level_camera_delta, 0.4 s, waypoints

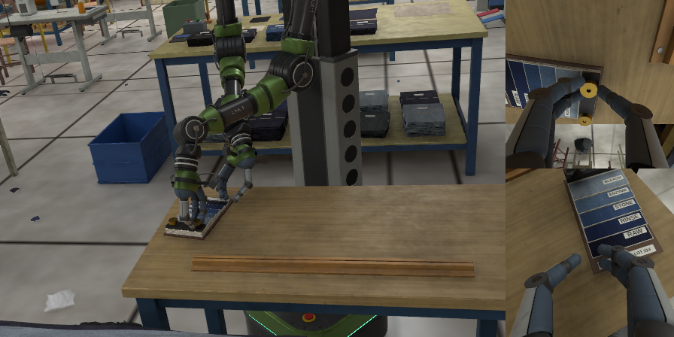R -156 781 1450, -37 76 -53, -82 -1 57, 24, tips 0 -21 145, 12 20 147, -12 20 147. L -242 762 1298, 2 100 4, -33 4 -94, 16, tips 0 17 145, 12 -15 146, -12 -16 146. Base. Camera 1670, -5 44 90, 99 12 0

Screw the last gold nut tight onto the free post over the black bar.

R500505502500500499502t500499500i500500500m500505502 L500501499498533501486t500490496i500505497m500508497 B499500500
